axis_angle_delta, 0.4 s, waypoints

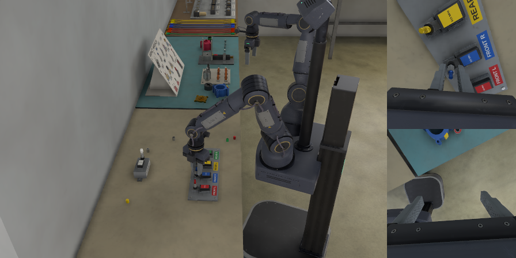R 377 -389 246, 0 0 -100, 0 -100 0, 110. L 352 389 47, 0 0 -100, -98 21 0, 22. Base. Camera -231 1576 1177, 37 -74 -57, -90 -43 -3

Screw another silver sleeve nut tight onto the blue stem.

right position: 0.0 0.1 0.0; rotation: 0.24 -0.97 0.03 0.1
left position: 0.0 0.0 0.0; rotation: 0.00 0.00 1.00 53.3
base: 0.0 0.0 0.0
